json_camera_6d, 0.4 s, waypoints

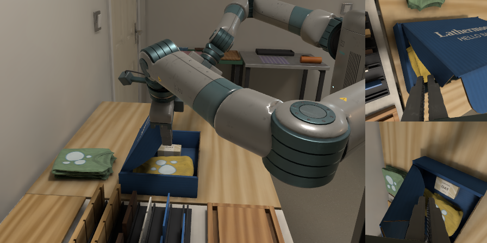R -10 -67 1195, -56 82 -10, 81 57 16, 5. L -39 44 904, 2 64 77, 10 -76 64, 7. Base. Camera 557, 3 -93 -37
{"right": {"position": [-0.010, -0.067, 1.195], "rotation": [-0.183, -0.008, 0.983, 0.809, 0.568, 0.155], "gripper": 0.005}, "left": {"position": [-0.039, 0.044, 0.904], "rotation": [-0.995, -0.062, 0.074, 0.095, -0.764, 0.638], "gripper": 0.007}, "base": [0.000, 0.000, 0.000]}

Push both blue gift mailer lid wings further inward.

{"right": {"position": [0.007, -0.042, 1.203], "rotation": [-0.186, -0.006, 0.983, 0.811, 0.564, 0.157], "gripper": 0.008}, "left": {"position": [-0.023, 0.069, 0.912], "rotation": [-0.995, -0.060, 0.076, 0.095, -0.765, 0.637], "gripper": 0.009}, "base": [0.000, 0.000, 0.000]}
